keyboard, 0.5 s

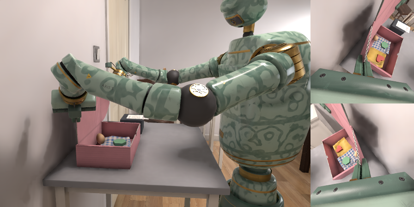R -223 178 1013, -29 70 -65, -91 0 41, 2. L -242 181 644, -24 70 67, 94 -1 33, 2. Base. Camera 369, 0 20 98, 100 -2 0

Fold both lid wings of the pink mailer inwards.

R> d20 s17 e28 x2 L> d22 w15 q29 x2
